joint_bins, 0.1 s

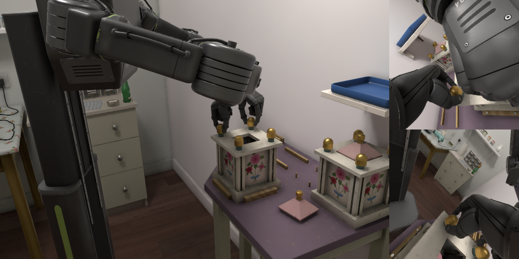R joints 74 22 -100 103 100 -53 -52, 350 54 178, 1 -1 -100, -56 83 -1, 9, tips 13 25 104, 13 56 105, 6 37 60, -9 34 53, -18 33 48. L joints 50 50 -75 123 38 -60 40, 439 100 178, -1 1 -100, -81 58 1, 8, tips 13 -25 104, 13 -56 105, 6 -36 59, -8 -34 52, -18 -33 47. Torso joints 849. Base. Camera 352 -877 555, -8 92 -37, 100 6 -6

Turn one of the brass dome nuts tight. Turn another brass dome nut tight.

125 134 127 143 78 133 200 0 128 129 128 128 128 128 128 128 127 128 128 128 128 128 128 138 128 121 115 175 138 62 0 128 127 128 129 129 128 128 128 127 128 128 127 128 128 127 128 128 128 128
